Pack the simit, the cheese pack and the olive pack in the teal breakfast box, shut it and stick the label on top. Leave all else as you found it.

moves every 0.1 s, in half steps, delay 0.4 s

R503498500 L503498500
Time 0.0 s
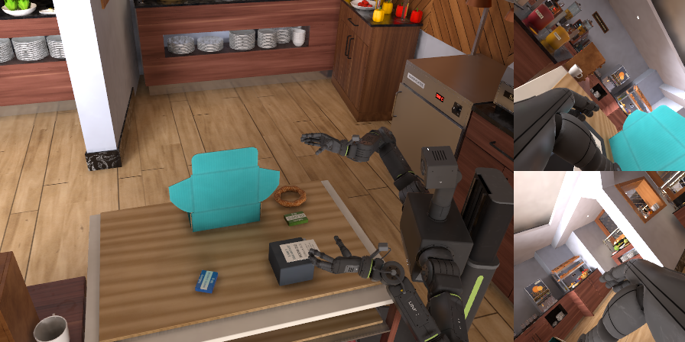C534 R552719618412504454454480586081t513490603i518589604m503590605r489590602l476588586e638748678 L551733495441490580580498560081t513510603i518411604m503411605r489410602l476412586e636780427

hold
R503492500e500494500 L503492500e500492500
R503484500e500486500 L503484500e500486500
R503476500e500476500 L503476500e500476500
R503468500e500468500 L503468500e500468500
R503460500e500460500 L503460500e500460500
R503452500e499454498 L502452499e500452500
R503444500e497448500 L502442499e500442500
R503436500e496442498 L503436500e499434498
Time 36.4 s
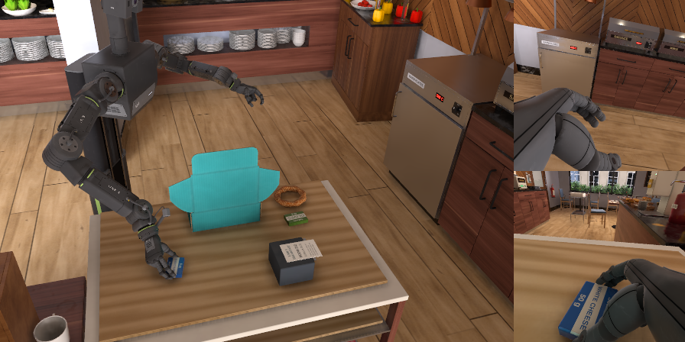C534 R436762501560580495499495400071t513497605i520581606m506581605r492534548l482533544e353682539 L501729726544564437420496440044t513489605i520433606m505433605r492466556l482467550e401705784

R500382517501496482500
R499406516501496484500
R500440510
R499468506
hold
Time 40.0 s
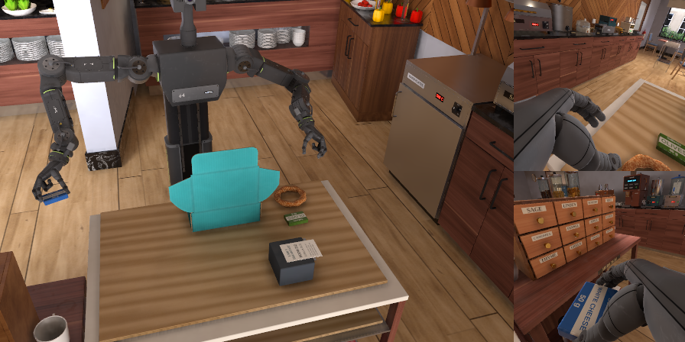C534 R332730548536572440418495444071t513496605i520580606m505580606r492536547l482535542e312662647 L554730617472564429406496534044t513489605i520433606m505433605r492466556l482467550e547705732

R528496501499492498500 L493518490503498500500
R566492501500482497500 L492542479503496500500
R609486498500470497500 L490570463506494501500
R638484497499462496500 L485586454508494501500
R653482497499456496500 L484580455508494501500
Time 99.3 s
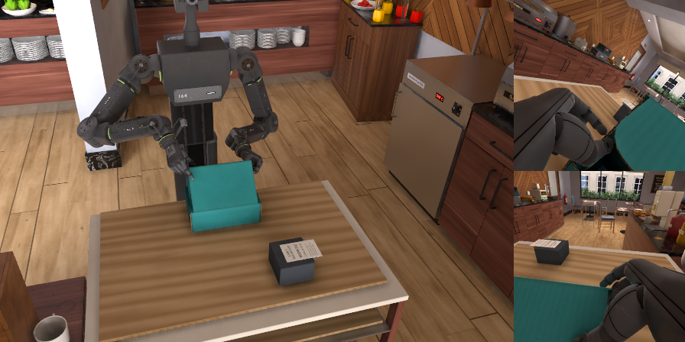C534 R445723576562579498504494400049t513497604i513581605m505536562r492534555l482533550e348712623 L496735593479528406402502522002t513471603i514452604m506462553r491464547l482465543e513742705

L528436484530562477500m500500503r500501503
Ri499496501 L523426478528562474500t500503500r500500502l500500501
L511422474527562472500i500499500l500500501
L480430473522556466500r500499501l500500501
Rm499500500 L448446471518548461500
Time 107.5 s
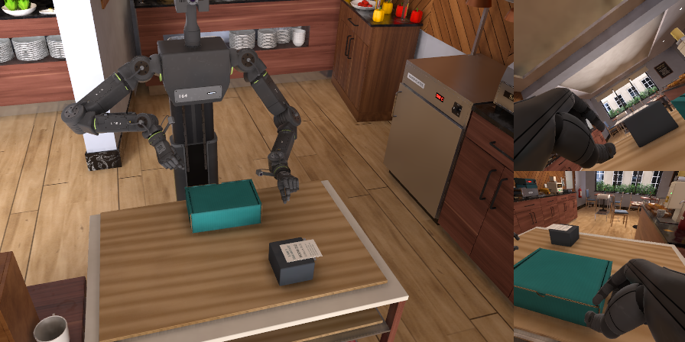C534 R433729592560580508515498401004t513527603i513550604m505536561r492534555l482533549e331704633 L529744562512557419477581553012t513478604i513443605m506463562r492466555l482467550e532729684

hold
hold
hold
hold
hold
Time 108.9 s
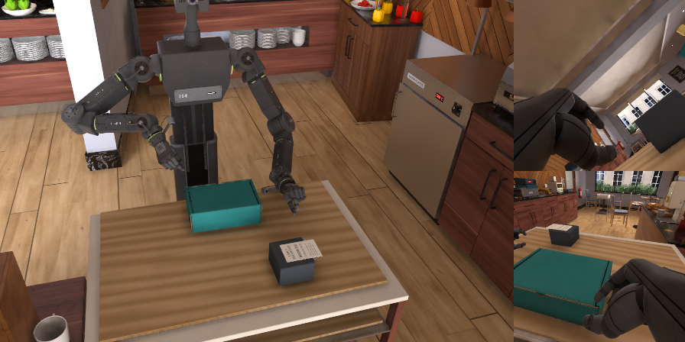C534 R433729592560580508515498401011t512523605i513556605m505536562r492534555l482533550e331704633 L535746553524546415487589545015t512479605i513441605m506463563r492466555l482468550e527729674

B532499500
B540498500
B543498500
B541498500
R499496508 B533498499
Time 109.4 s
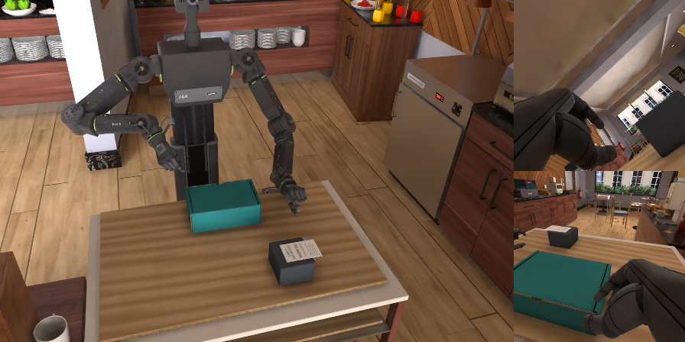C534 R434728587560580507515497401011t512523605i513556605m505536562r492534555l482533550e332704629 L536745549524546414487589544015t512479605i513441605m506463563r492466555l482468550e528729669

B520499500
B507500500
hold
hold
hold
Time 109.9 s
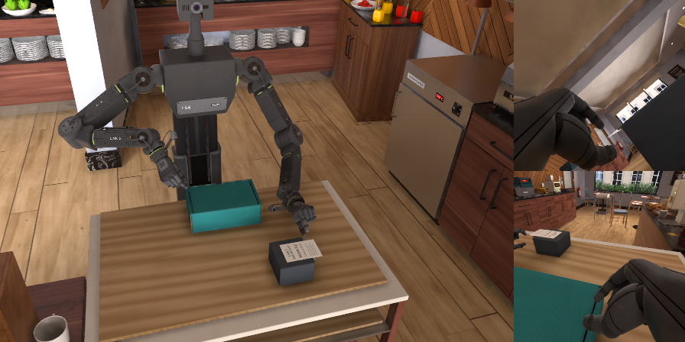C534 R439729565560580508515499401011t512523605i513556605m505536562r492534555l482533550e337704609 L541747526523547415487588545015t512479605i513441605m506463563r492466555l482468550e533729649

hold
hold
hold
hold
hold
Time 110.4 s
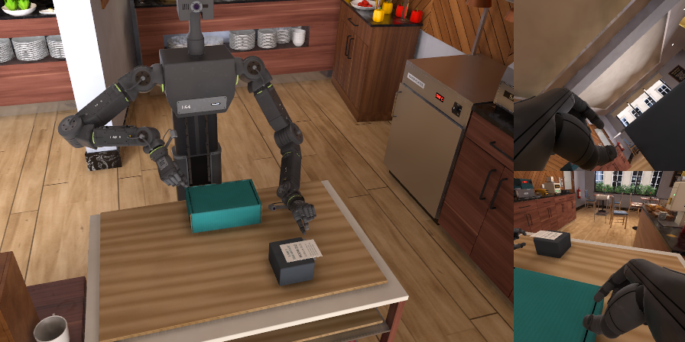C534 R439729566560580507515498401011t512523605i513556605m505536562r492534555l482533550e337704607 L541746527524546415487589544015t512479605i513441605m506463563r492466555l482468550e533729647

hold
hold
L505500484
L512500469
L515500454
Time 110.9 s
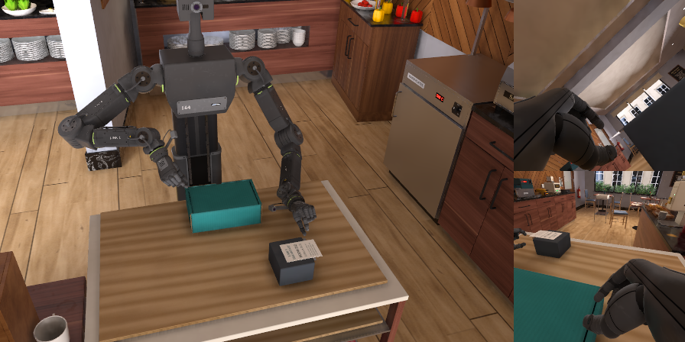C534 R439729566560580507515498401011t512523605i513556605m505536562r492534555l482533550e337704607 L541746527524546415487589545015t512479605i513441605m506463563r492466555l482468550e533729647

L516502448502500499500
L516502448
L515500454
L512498469
hold
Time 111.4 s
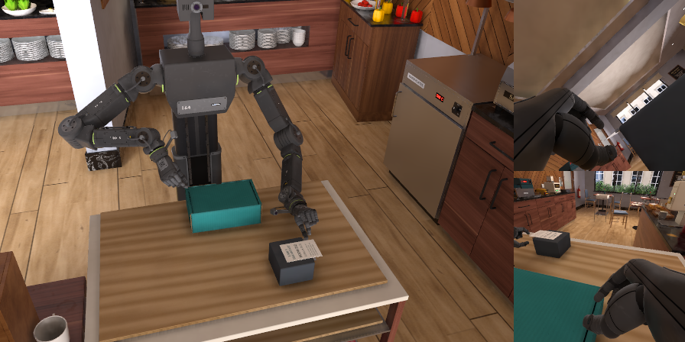C534 R439729566560580508515498401011t512523605i513556605m505536562r492534555l482533550e337704607 L543747521523546415487589544015t512479605i513441605m506463563r492466555l482468550e532727642

hold
hold
hold
hold
hold
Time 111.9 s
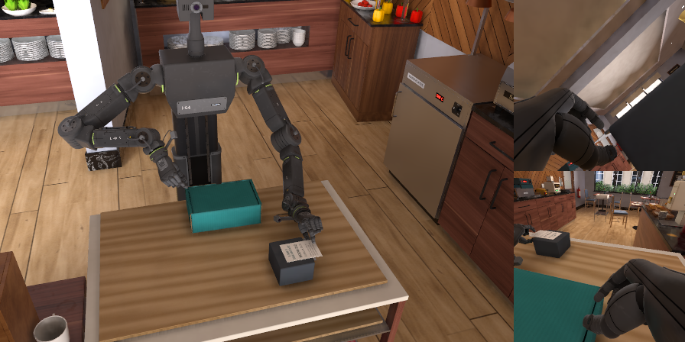C534 R439729565560580508515498401011t512523605i513556605m505536562r492534555l482533550e337704607 L545747514524547415488588545015t512479605i513441605m506463563r492466555l482468550e529721631

hold
hold
L499498506
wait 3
Lt500496500i500502500
Lt500494500i500504500
Lt500494500
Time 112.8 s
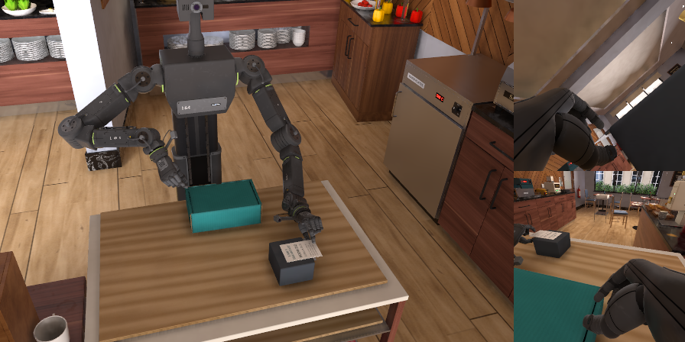C534 R439729565560580508515498401011t512523605i513556605m505536562r492534555l482533550e337704607 L545747514524547415488588545015t512479605i513441605m506463563r492466555l482468550e529721631

Lt500495500i500504500
Lt500495500i500504500
Lt500495500i500504500
Lt500495500i500504500
Lt500495500i500504500
Lt500495500i501504500
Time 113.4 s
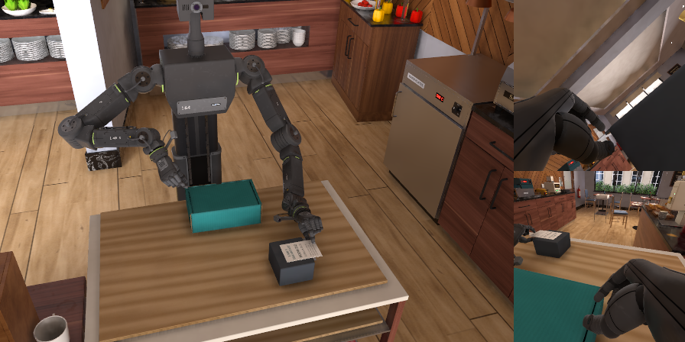C534 R439729565560580508515498401011t512523605i513556605m505536562r492534555l482533550e337704607 L545747514524547415488588545006t513473605i513446605m506463563r492466555l482468550e529721631

Lt500495500i501505500
L502494503i501505500
L508476507t500499499i500503500
L514456509t500495498i500504498m500500499l501499499
L517434512t501490496i501508496m500500497r500500498l501500498
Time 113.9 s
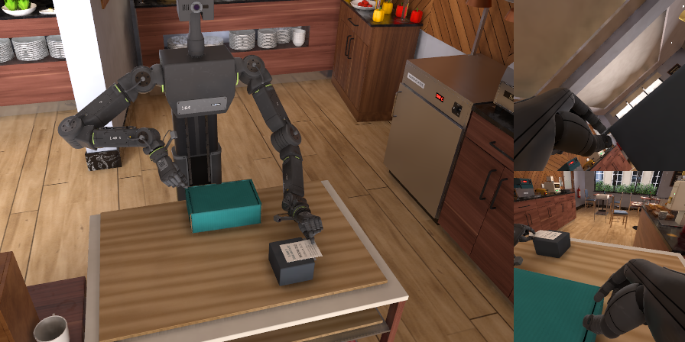C534 R439729565560580508515498401011t512523605i513556605m505536562r492534555l482533550e337704607 L545747514524547415488588545000t513466605i514452605m506463563r492466555l482468550e529721631

L511420522t501487495i502510495
L484416539497500500500m500500497r500500498l501500498
L453420560494502499500m500500497r500500498l501500498
L425428577r500500498
L408436584493502498500m500500497r500500498l500500498e502538576
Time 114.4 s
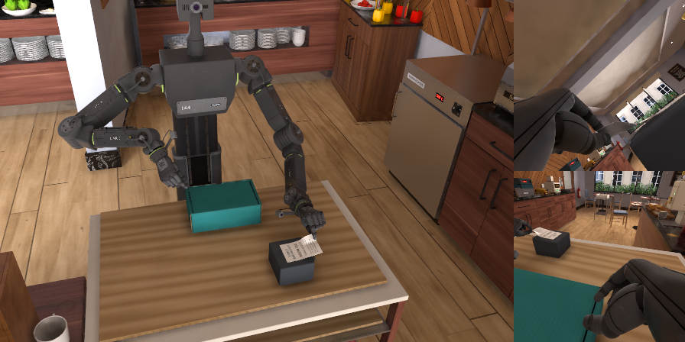C534 R439729565560580508515498401011t512523605i513556605m505536562r492534555l482533550e337704607 L547741515524547415487588546000t513463604i514454605m506463561r492466554l482467549e532721634

L399442586493502498500r500500498l500500498e506528568
L395446587493502498500e504522559
L393452588494502499500m500500498r500500498l500500498e498522554
L390458590494502499500e488524551
L389468591494502499500m500500498r500500498e479526548
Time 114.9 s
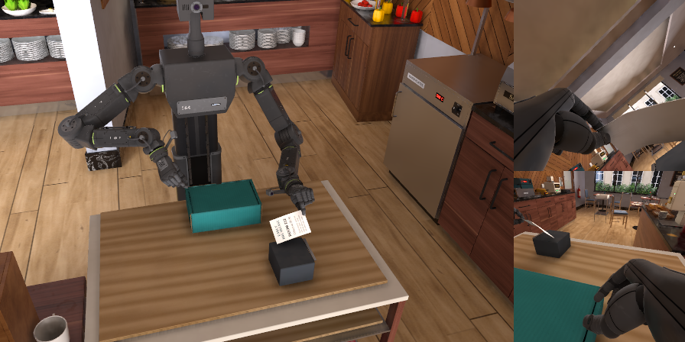C534 R439729566560580508515498401011t512523605i513556605m505536562r492534555l482533550e337704607 L536726527524545414488589543000t513463604i514454605m506463557r492466551l483467546e533729648

L387476593493502498500e469530546
L387486593492502499500e460532547
L387494593m500499499r499499499l500499499e453534548
L387502593493500500500e446534548
L387508593493500500500
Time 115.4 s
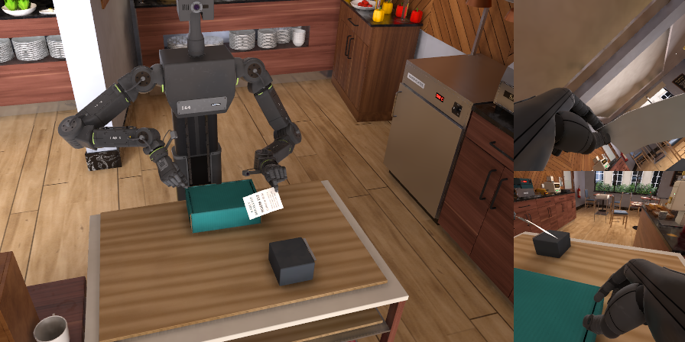C534 R439729565560580508515498401011t512523605i513556605m505536562r492534555l482533550e337704607 L514717544523541412490591540000t513462604i514454605m506463554r492466549l482467544e533734659

L389510591493502500500
L392510589494502499500
L408508577494502499500
L427506560r500499499l500499500
L454504539
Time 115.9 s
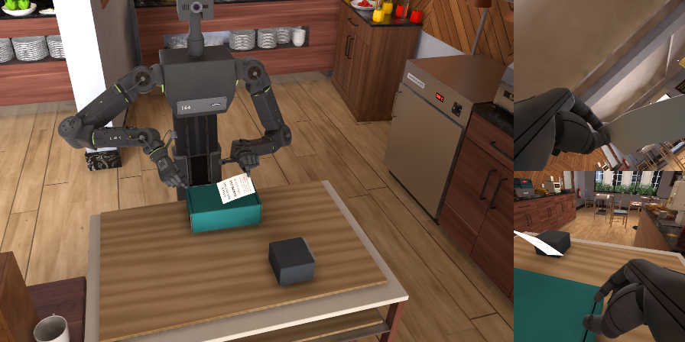C534 R439729565560580508515498401011t512523605i513556605m505536562r492534555l482533550e337704607 L492717562523537410491593536000t513463604i514454605m506462553r491465548l482466543e524740669

hold
hold
hold
hold
hold
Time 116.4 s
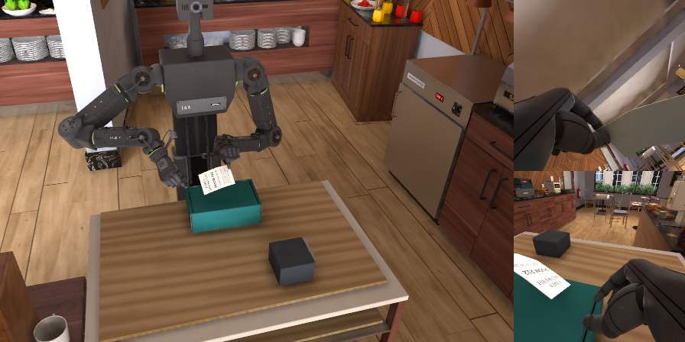C534 R439729566560580508515498401011t512523605i513556605m505536562r492534555l482533550e337704607 L476718575523535409492594534000t513463604i514454605m506462553r491464547l482465543e514744678

hold
hold
L501502502
hold
hold
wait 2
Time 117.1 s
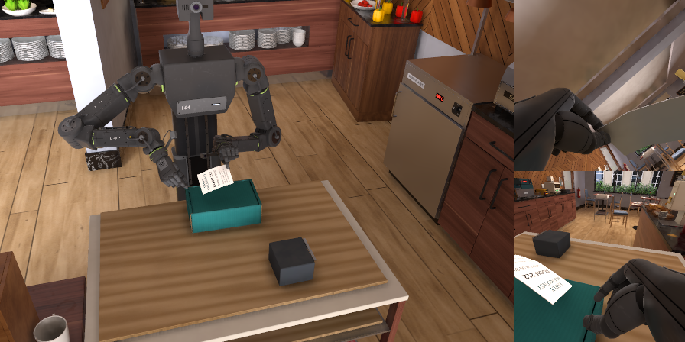C534 R439729565560580508515498401011t512523605i513556605m505536562r492534555l482533550e337704607 L476718575522535409492594534000t513463604i514454605m506462553r491464547l482465543e513744678

L506518505
R505500504 L510538507
R532502506 L516558508499500498500e524492512
R564504512 L517568510e527492512
R596508515 L517568510
R618512517 L517566510
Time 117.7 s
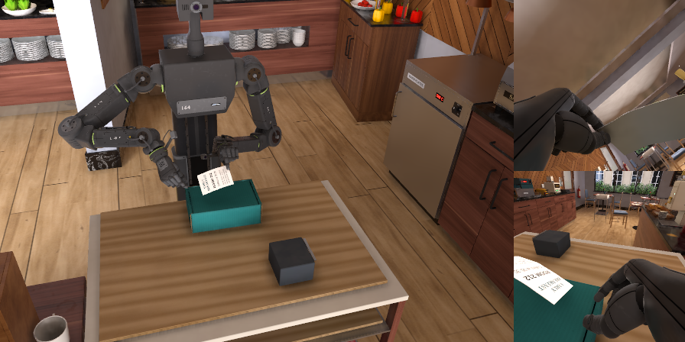C534 R439729565560580508515498401011t512523605i513556605m505536562r492534555l482533550e337704607 L476720575522535409492594534000t513463604i514454605m506462553r491464547l482465543e513744678

R617520519 L514556512
R606526521 L511548514
R587532519 L506540515
R568536517e566534498 L504534515
R544538512 L503522510
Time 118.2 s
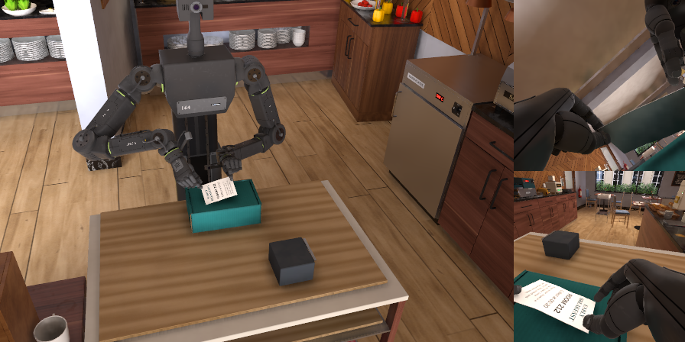C534 R454731567560580508515498401011t512523605i513556605m505536562r492534555l482533550e350714602 L479733576523534409492594533000t513463604i514454605m506462553r491464547l482465543e518743681

R526540508
R511540504 L501504504
R505536504
R500524503
R500512503
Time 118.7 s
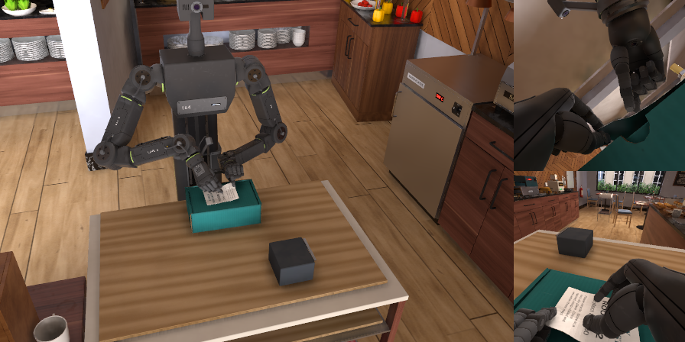C534 R470738570560580508515498401011t512523605i513556605m505536562r492534555l482533550e367724600 L481740579523534409492594533000t513463604i514454605m506462553r491464547l482465543e519742683

hold
Lt503489496i501509497r500499500
Rt498500499
hold
hold
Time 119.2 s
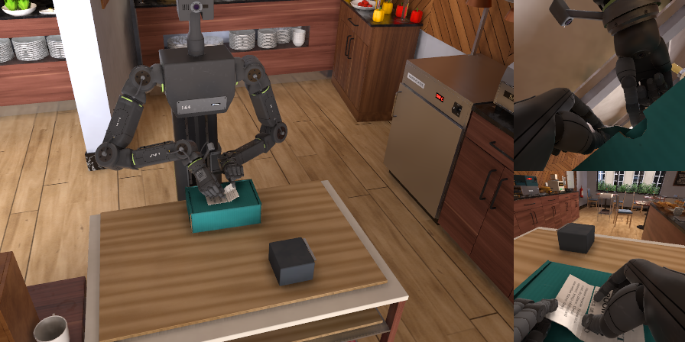C534 R471743570560580507515498401011t514523605i513556605m505536562r492534555l482533550e368726602 L481741579523534409492594533000t512463604i514454605m506462553r491464547l482465543e520742683

hold
Rt499503500i500497500 L500498500498500501500t502494498i501505498
Rt500509498i501492498m500500498r500500498l500500498 L500496500t500499500i500501500
Rt501514496i502487496m500500497l501500498 L498494501t500501500i500499500
Rt500509498i501490497r500500497 L498492501t500502500i500498500
Rt499493502i499503501m500500502r500500502l500500501 L498488501t500502500i499498500
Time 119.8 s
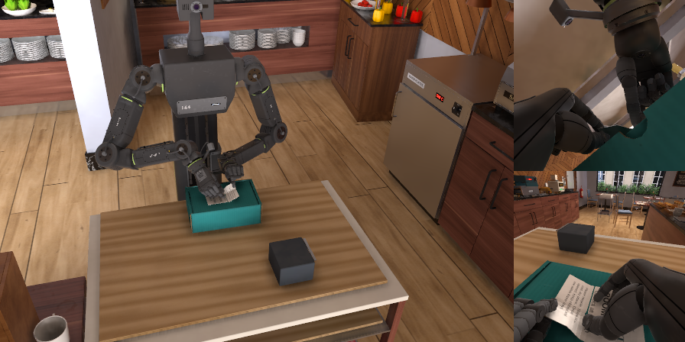C534 R471743570560580507515497401011t513523604i513555605m505536562r492534555l482533550e368726602 L481741579523534409492594533000t512463604i514454605m506462553r491464547l482465543e520742683

Rt498488503m500500502r500500502 L497486502t500503500i499497500
Rt497486504i498510503 L496484501t500512499i499491500m500501503r500502502l500500501
Rt497488502i498509502m500500501l500500501 L496484501t500515499i499491500r500501502l500501504
R500504500i498508501 Lt500514498i499494500m500501506r500502505
Rt497491501i499508501 L497492502t501512499i500498500r500500504l500501502
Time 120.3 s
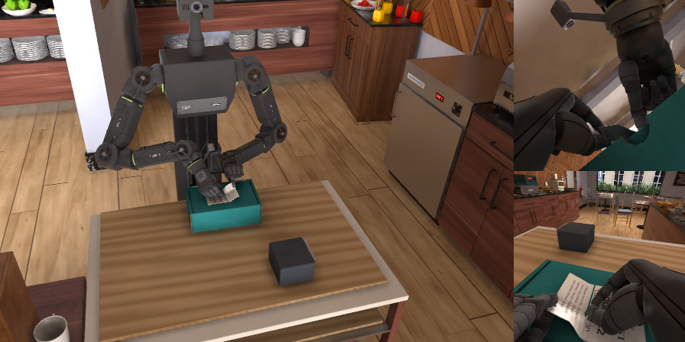C534 R471743570560580507515498401000t514534602i514546603m505536560r492534553l483533548e368726602 L480740579522534409492594533000t512465605i514452605m506462553r491464547l482465543e519742683

Ri499508501 Lr500501503l500500501
Lm499500502r500500502l500500501
Rt496495500i498507501 Lt503505501r500500502
Lt503502501m500500502r500500502l501500501
Rt495496500 Lt501496501m500500502l501500501
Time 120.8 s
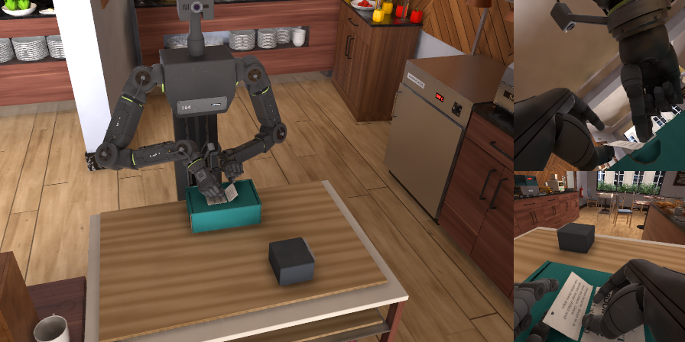C534 R471743570560580507515498401010t514523604i513553605m506536562r492534555l482533550e367726602 L480737578523534409492594533013t511479603i512443605m506464558r492466552l481466547e519742683

Rt495497500 Lt500494501r500500501l500500501
Rt495498500 L499502498t499495501l500500501
Rt496499500 L499502498m500500501l500500501
Rt495500500 L499500498
Lt500499500
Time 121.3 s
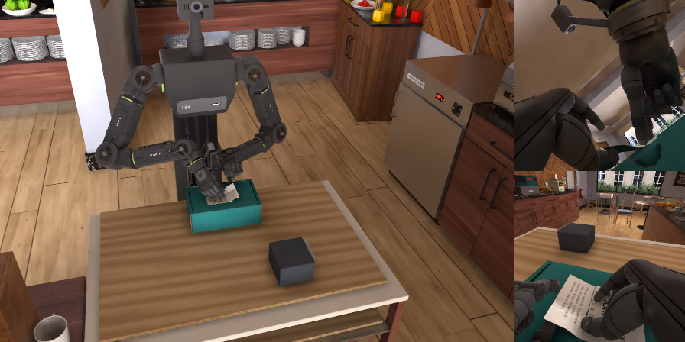C534 R471743570560580507515498401014t513520605i513556605m506536562r492534555l482533550e368726602 L480737579522534409492594533018t514483604i513443605m505464561r492466554l482467548e519742683

Rt495501500i499505501
Rt495501500
Rt495502500
hold
Rt495502499i499504501 L502498503
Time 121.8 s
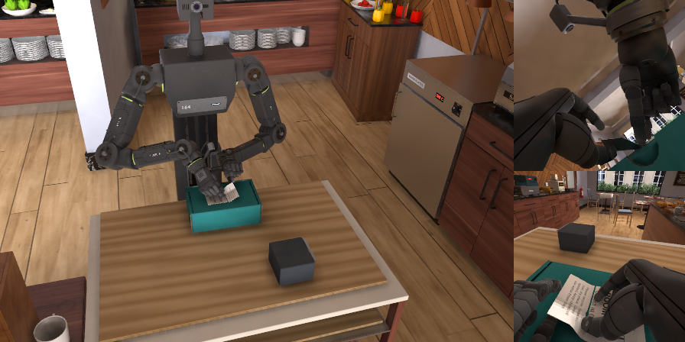C534 R471743570560580508515498401014t513520605i512556605m506536562r492534555l482533550e368726602 L479737578522534409492594533013t513479605i513443605m505464562r492466555l482467549e518742683

Rt495503499 L509498508
L516496518
Rt495503499i499504501 L524498525
Rt495504499 L526498528
L524500529
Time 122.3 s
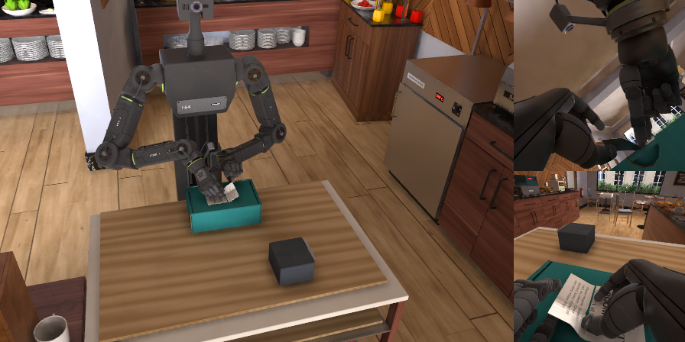C534 R471743571560580508515498401013t513521605i513557605m506536562r492534555l482533550e368726602 L479737579522534409492594533013t513479605i513443605m505464562r492466555l482467549e519742683

L520500523
hold
Rt495504499i499503501
hold
Ri499503500
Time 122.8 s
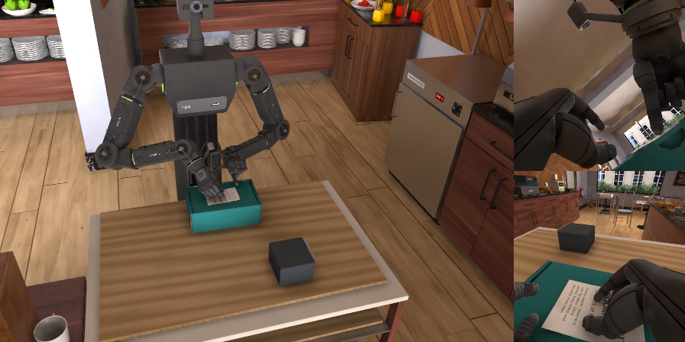C534 R471742571560580507515498401012t512522605i513556606m506536562r492534555l482533550e368726602 L484737583522534409492594533012t513478605i513443605m505464562r492466555l482467549e523740687

Rt496503499
hold
Rt496502499 L502504503
Ri499502500 L510510510
L515516514
Rt497502499 L515518514
Ri499501500 L510514510
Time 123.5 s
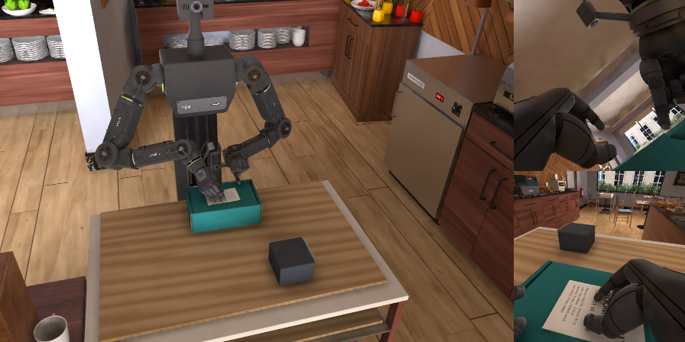C534 R471742571560580508515498401010t512524604i512557606m506536562r492534555l482533550e368726602 L485737585522534409492594533012t513478605i513443605m505464562r492466555l482467549e524739688

Rt497502500 L504510505
hold
Lt499503500
Rt497501500
Lt499505500
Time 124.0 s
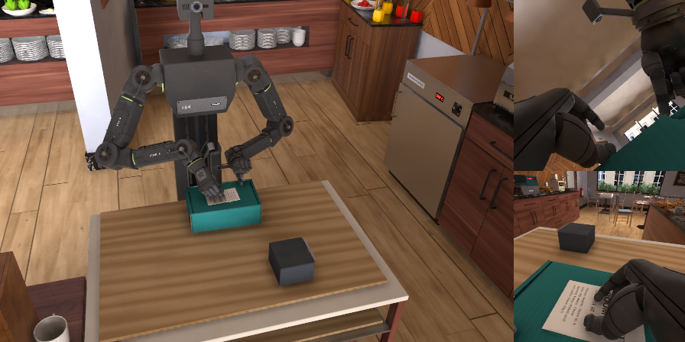C534 R471743570560580508515498401010t512523604i512556605m506536562r492534555l482533550e368726602 L487739587522534408492594532010t513476604i513443605m505464562r492466555l482467549e526738690

Ri499500500 Lt498506501
R508506507 Lt498507501
R524506522t498501500i500499500 Lt498508501
R546506535t498500500 Lt498508501
R572506543 L503502500500502500500t499509501
R575504523t499496500e574518495
R562504486 Lt500509501
R526502461t499495501 L503504500500500500500t500509501
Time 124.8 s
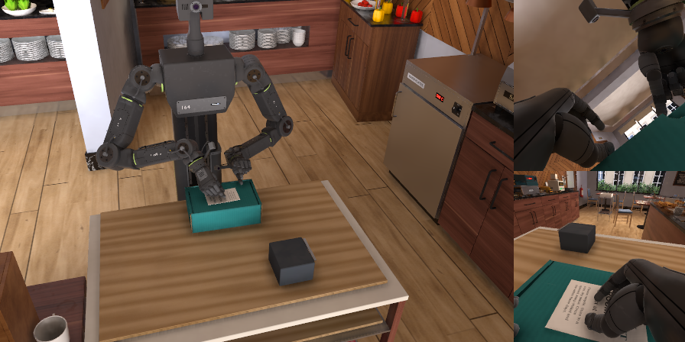C534 R472743572560580508515498401007t512526604i512557605m506536562r492534555l482533550e369727602 L487739587522534409492594533009t512475604i513443605m505464562r492466555l482467549e526738690

R477502452t499496501 L501504502t499509501
R436502458
R410504463i500502500 Lt498509500
R400504467t497501500e402466506 Lt497509500
R399504469i499503501 Lt497510500
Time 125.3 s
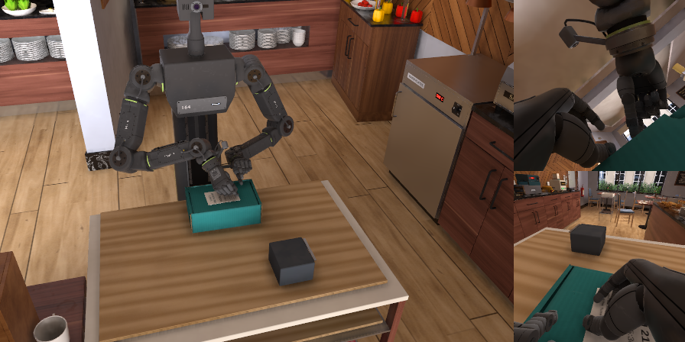C534 R482743572560580508515498401011t513521605i513554605m506536562r492534555l482533550e380729601 L487739587522534409491594533011t514477604i513443605m505464562r492466555l482467549e527738690

R412502489t496501500i499503501
R432504523t496501499 Lt497511501
R472504546t496501499
R520506550 Lt497511501
R553506540i499499499
